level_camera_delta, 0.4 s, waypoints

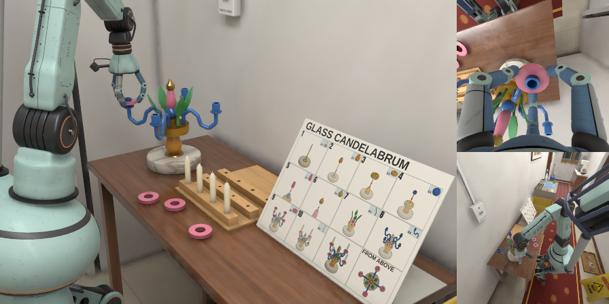R -327 456 1569, 2 100 -3, 20 3 98, 51, tips 0 -34 146, 28 16 146, -30 17 146. Base. Camera 669, 0 38 93, 100 1 0

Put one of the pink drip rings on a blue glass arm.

R500504500500500500504t500497500i503502500m497501500 B500500500
